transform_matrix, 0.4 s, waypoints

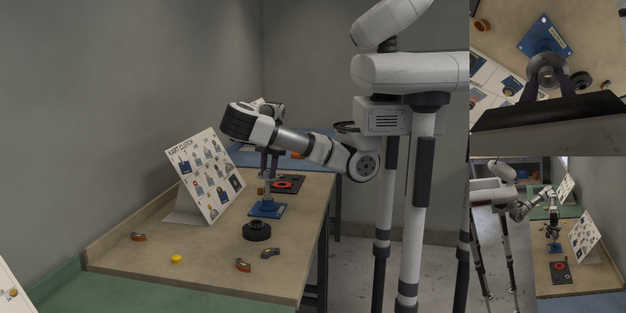R 511 -230 145, 11 13 -99, -76 64 0, 36. Base. Camera 412 1125 584, 15 -95 -26, -99 -15 -4
matrix: -0.635 -0.765 0.108 0.511 -0.753 0.644 0.131 -0.230 -0.170 0.002 -0.985 0.145; gripper: 0.036
base: 0.000 0.000 0.000

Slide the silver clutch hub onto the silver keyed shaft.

matrix: -0.635 -0.764 0.109 0.511 -0.753 0.645 0.129 -0.230 -0.168 0.000 -0.986 0.136; gripper: 0.024
